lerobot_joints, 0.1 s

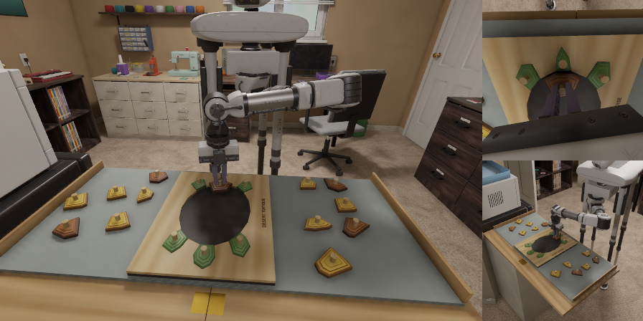R joints -41 105 84 132 75 85 -90, 553 -159 57, 0 1 -100, 2 100 1, 13. Torso joints 512. Base. Camera 1147 -193 449, -86 14 -48, 16 99 1
{"j1.pos": -40.6, "j2.pos": 104.6, "j3.pos": 84.3, "j4.pos": 131.9, "j5.pos": 75.3, "j6.pos": 84.7, "j7.pos": -90.2, "grip.pos": 12, "t1.pos": 512.1, "forward.pos": 0.0, "left.pos": 0.0, "turn_left.pos": 0.0}

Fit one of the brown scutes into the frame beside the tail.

{"j1.pos": -40.6, "j2.pos": 104.3, "j3.pos": 85.1, "j4.pos": 132.2, "j5.pos": 76.1, "j6.pos": 84.3, "j7.pos": -90.4, "grip.pos": 0, "t1.pos": 512.1, "forward.pos": 0.1, "left.pos": 0.1, "turn_left.pos": 0.0}
